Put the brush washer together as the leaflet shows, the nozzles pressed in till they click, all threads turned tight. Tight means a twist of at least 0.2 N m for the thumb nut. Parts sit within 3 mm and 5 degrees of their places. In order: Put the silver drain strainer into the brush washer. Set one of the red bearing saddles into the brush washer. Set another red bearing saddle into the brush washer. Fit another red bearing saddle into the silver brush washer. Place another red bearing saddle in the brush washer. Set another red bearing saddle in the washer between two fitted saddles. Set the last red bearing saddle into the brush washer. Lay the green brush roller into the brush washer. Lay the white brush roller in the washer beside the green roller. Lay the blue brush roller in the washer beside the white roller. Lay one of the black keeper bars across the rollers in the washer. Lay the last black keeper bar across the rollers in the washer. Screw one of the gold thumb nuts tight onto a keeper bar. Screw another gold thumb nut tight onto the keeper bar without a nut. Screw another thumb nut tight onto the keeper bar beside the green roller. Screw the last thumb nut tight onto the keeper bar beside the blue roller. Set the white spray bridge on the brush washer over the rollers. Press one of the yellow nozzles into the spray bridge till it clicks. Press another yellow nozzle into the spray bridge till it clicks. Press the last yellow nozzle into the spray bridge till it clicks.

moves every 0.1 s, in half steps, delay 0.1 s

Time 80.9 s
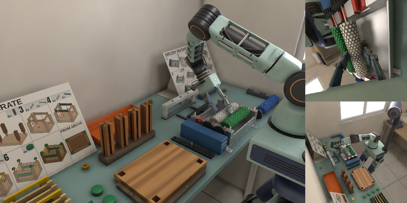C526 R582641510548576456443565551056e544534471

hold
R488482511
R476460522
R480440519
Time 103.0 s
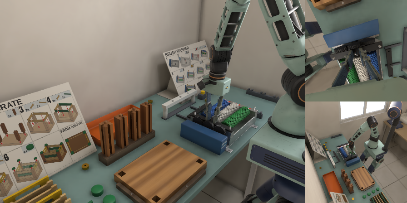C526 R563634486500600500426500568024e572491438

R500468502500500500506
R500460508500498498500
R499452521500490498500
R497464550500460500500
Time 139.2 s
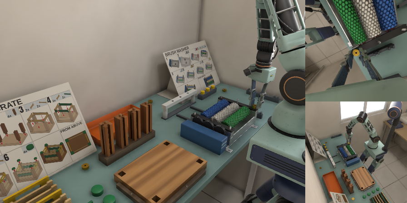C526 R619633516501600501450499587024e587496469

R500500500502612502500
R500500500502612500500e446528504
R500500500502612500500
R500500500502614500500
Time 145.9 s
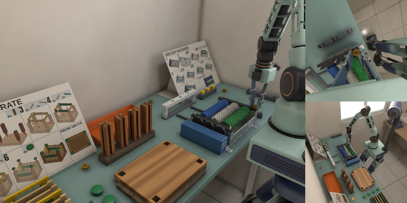C526 R620633516501600501554500416024e614490467

R500500500502608502500e466502502
R500500500502610502500
R500500500502612502500
R500500500502614502500
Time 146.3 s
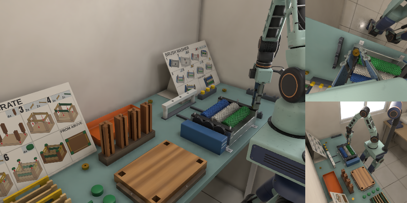C526 R620633516501600501477501403024e607490467

R500500500502612500500
R500500500500610500500
R500500500502612502500
R500500500502612502500
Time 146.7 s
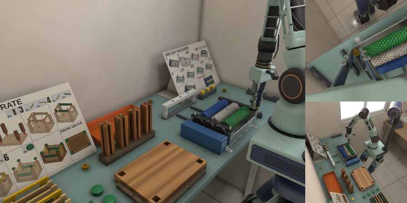C526 R619633516501600501416501445024e601492468

R500500500502612502500
R500500500502610502500
R500500500502612502500
R500500500500612502500e454516504
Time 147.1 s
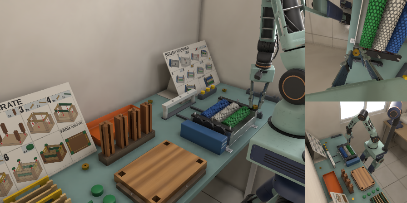C526 R619633516501600501407500537024e594493468

R500500500502610502500
R500500500502610502500
R500500500502612502500
R500500500502612502500
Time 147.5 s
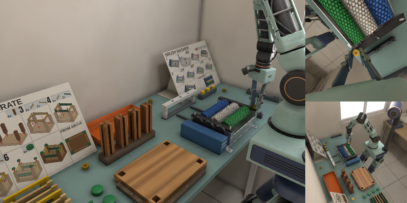C526 R619633516501600501467499594024e584497469

R500500500502612502500
R500500500502612500500e448530504
R500500500502612500500
R500498500502612500500
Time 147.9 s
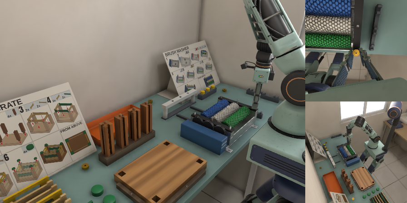C526 R619633516500600501550499586024e574503470

R500498500502612500500
R500500500504612499500e451540503
R500500500504612499500
R500500500502612502500
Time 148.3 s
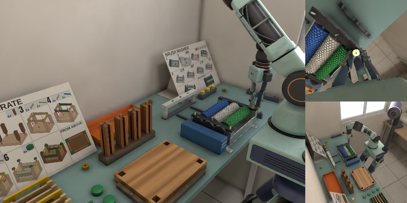C526 R619633516501600501598499519024e564511472

R500500500502610502500
R500500500502602500500e466540504
R500500500500586500500
R498500500500552500490
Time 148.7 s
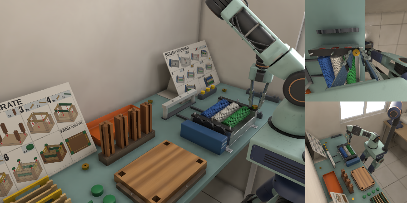C526 R619633516501600502582500442026e556519473

hold
hold
hold
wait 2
R498500500500500500510
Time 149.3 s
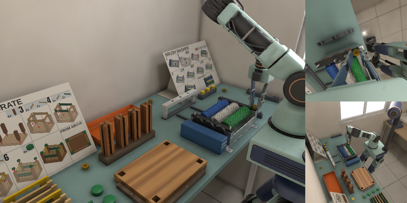C526 R619633516501600501566500425025e554521473

hold
hold
hold
R502500500500480500500
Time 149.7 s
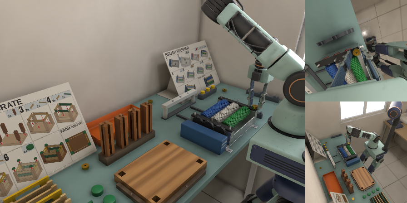C526 R619633516501600501566500425036e554521473

R502498500498446500500
R502496500498420500500e522474497
R502498500498408498500
R500500498498404498500
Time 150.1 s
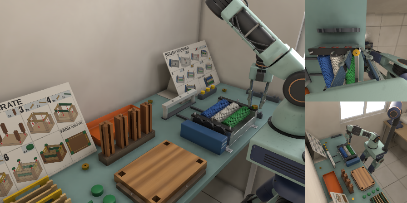C526 R620632516501600501592500461036e557517472

R500500500500402498500
R500500500500400498500
R500500500498402498500
R500502500498402498500e534472498
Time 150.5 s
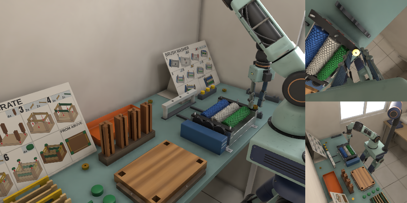C526 R619633516501600502597499526036e564510471

R502502500498400498500
R500502500500416498500
R500500500500442500500
R500500500498468500482
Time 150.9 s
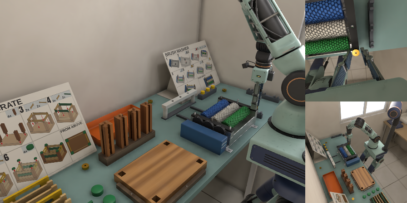C526 R619633516501600502552498585036e572503470

R500500500500488500500
hold
hold
hold
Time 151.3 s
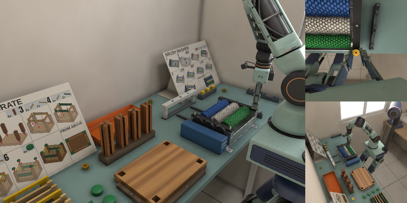C526 R619633516501600502544498590025e574502470

hold
hold
R500498502500500500504
hold
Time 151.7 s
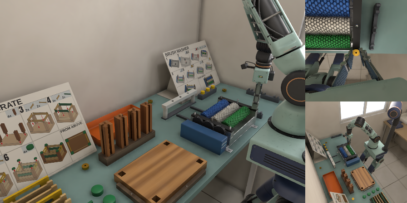C526 R619633516501600502544498590025e574502470

hold
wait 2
R500500502500524500500
R500500502500544502500
R500500502502534500500
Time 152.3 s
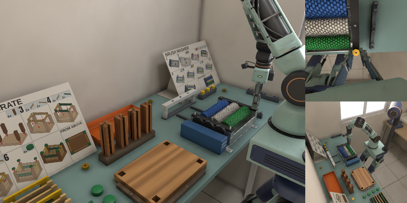C526 R619633516501600501553499585026e574503470

R500500502502514500500
hold
hold
R500500502500502500510
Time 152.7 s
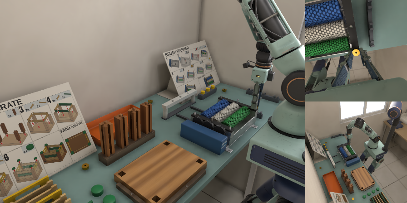C526 R619633516501600501561499579026e572504471

hold
R500500500
hold
hold
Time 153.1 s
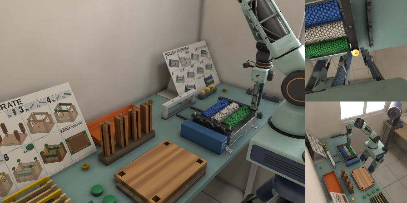C526 R619633516501600501561499579036e572504471

hold
R500486500
R498470500
R492452502
R481442506500494500503e488482457
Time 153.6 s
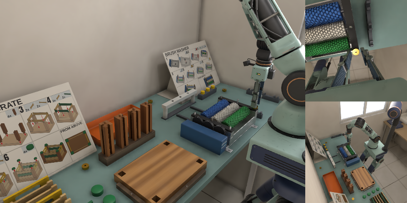C526 R619630516501600501561499579036e572502468

R457456518498462500500
R433478529496426499500
R414494538496406499500
R404504540496402499500
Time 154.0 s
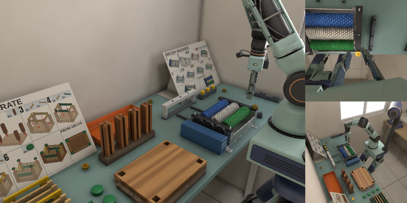C526 R610620520501600500536499593039e571499461

R400508541494402499500
R399508543494402499500
R399508543496402499500e480520513
R400508541498404498500e478522513
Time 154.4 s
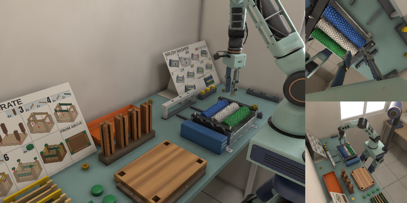C526 R589622529503600497462504592039e569501462

R399508541497402497500e479524515
R403506542497402497500e482524518
R401508543497402497500e482528520
R399508541497402497500e480530521
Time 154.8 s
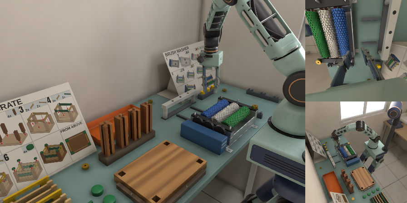C526 R567623538508600498409508541039e564506466

R400508541500402498500e482530520
R403508542500402498500
R401508543501402496500
R399508543502402498500
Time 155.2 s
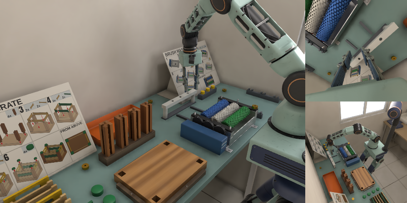C526 R545625548510599504406511468039e559514471

R400508541502402498500
R403506542503402497500
R399508541504402499500
R399510541502402502500
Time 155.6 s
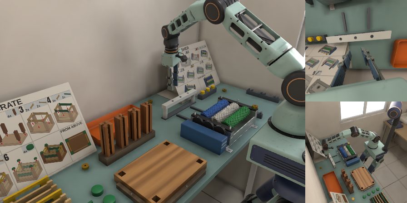C526 R523626557508599512454514412039e556524478

R406514539502402502500
R412522538504406501500
R433550529504432501500
R455576520502460502500
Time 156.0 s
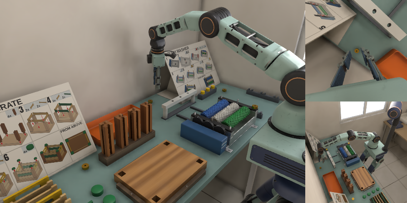C526 R502629566498599515526515405039e555539488

R476578512500482502500
R493560504
R500534500
R500514500
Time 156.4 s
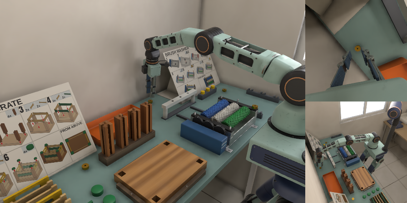C526 R495643569495599515543516411039e553555492

R500506500
hold
R500500500
hold
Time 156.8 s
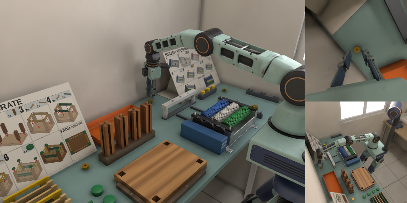C526 R496646569494599515542516411039e553555492

hold
R500516500500496500500
R500532500500492500500
R500536500
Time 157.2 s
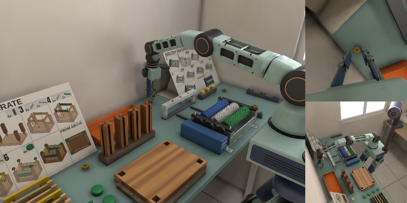C526 R496649568494599515544516412039e553556492

R498526500
R500514500
R500504500
hold
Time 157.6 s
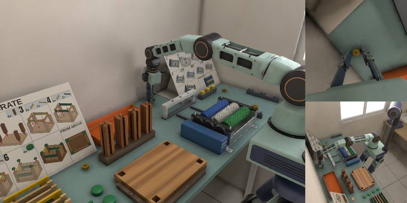C526 R495653569494599515545516412039e553560493

R500500500500500500461
R500500500
hold
hold
hold
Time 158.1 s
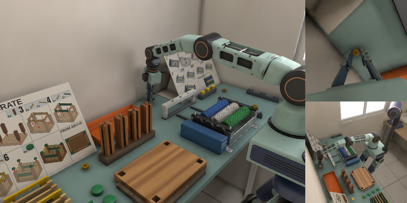C526 R495653569494599515545516412027e553560493

hold
hold
hold
R500490500
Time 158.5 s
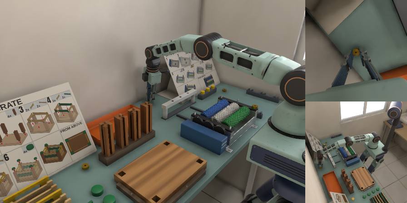C526 R495653569494599515545516412024e553560493

R500474500
R500450500
R502430498500498500500
R509410486500492498500
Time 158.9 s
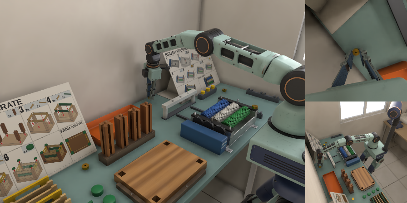C526 R496648569494599515545516412024e554556492

R522404470500484498500e512394473
R542428448497460497500e527378465
R559460425493438495500
R570480411492428494500
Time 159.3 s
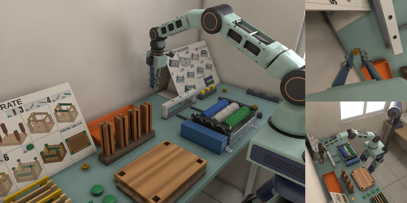C526 R502629560492599513564515425024e557534487

R573484404494426491500
R574484401494424491500
R575486403494426491500
R577488403496424491500
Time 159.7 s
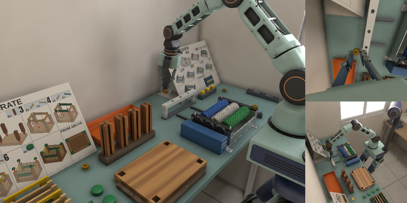C526 R518625539492600505595509471024e571512480

R575488403498426490500
R574486401498426490500
R573486404498426490500
R572492408500424490500
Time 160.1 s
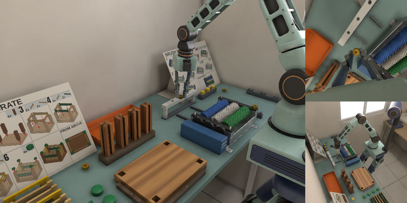C526 R534622517496600502596503528024e584498471

R567502415500426490500
R546522441499450494500
R522540470e511508520
R506538490498498498500e505514532
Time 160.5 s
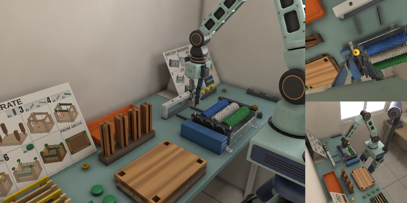C526 R546623502500600502576498565024e593490462

R502520500
R500506500500500500500
R500502500
hold
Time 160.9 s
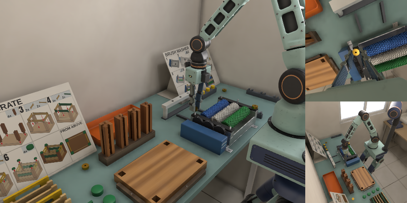C526 R547628501501600501575498566024e593492466

hold
R500500500
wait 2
R504502499492500508500e523504519
R506504501485500514500e545510537
R507506503488500511500
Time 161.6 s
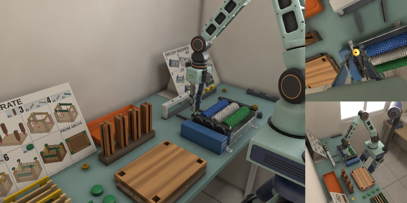C526 R547629501499600499575501566024e595493468

R502510502e517510521
R500514498e506510517
R500516500e502508516
Re500506510
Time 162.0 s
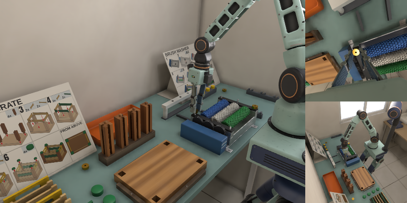C526 R548631501495600494575508566024e600495473

hold
hold
R500502498500542500500e503498497
R500502498500584500500
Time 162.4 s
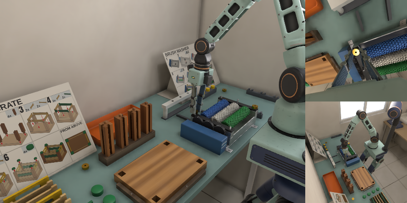C526 R548632501494600494577508563024e600496474

R499502496498604500500
R499502496498612500500
R497502497498616500500
R497502497498616502500
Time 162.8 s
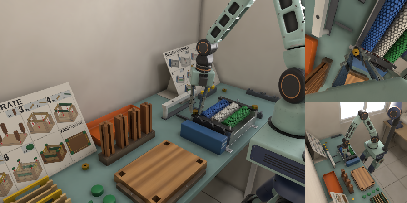C526 R548632501492600500599508487024e596493469

R498502498498614502500
R498502498498614502500
R498502498500616502500
R498502498500616502500
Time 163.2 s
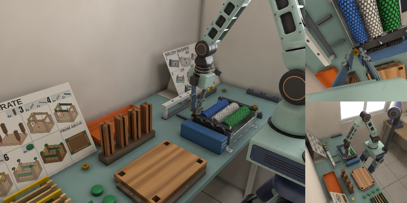C526 R547632501494600506563508422024e588491461

R498502500500616502500
R498502500500614502500
R498502500500616502500
R498502500500614502500
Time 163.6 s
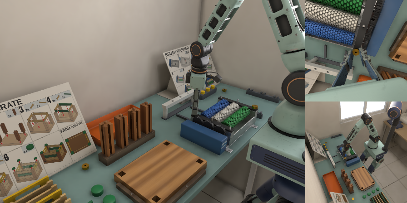C526 R547632501500600508480508402024e580492454

R500502502500616502500
R500502502500616502500
R500502502500616500500
R500502502500614500500e461518482
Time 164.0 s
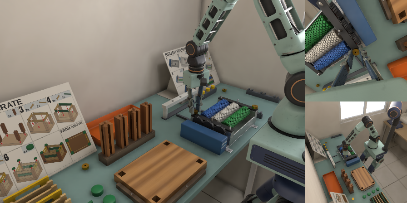C526 R547632501506600505412508453024e572494450

R500502502502614500500
R502502502502614500500
R502502502502614500500
R502502500502614500500
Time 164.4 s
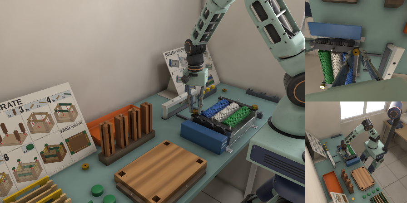C526 R547632501507600497413508548024e564498447

R502502500502614500500
R502502500500616500500
R502502500500616500500
R502502500500616500500
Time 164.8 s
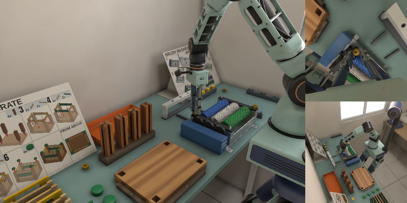C526 R547632501502600492481508598024e560501446

R502502498500614500500
R502502498500612500500
R502502498500614500500e471516472
R500502498500614500500e463524463
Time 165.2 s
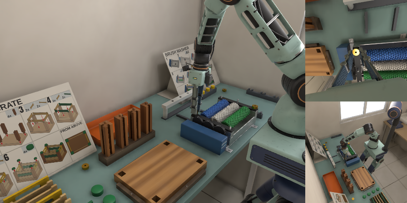C526 R548632501496600493554508584024e556503442

R500502498500604500500
R500502498500586500500
R500500500500550500500
hold
